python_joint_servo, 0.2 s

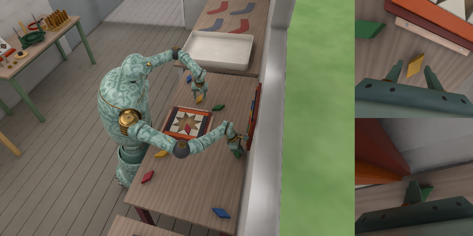R joints 93 33 -87 69 81 -81 83, 720 -276 28, 45 -15 -88, -31 -95 0, 0. L joints 99 42 -90 106 121 -108 0, 506 184 58, -1 1 -100, -99 16 1, 56. Torso joints 218. Base. Camera 442 -1083 1242, -6 67 -74, 100 -1 -9
right.servo_j([1.623, 0.584, -1.519, 1.206, 1.421, -1.410, 1.443])
right.gripper.move(0.000)
left.servo_j([1.733, 0.733, -1.564, 1.851, 2.111, -1.886, -0.009])
left.gripper.move(0.056)
torso.move(0.218)
base.move(0.000, 0.000, 0.000)

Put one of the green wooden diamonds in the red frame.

right.servo_j([1.621, 0.636, -1.529, 1.340, 1.418, -1.456, 1.539])
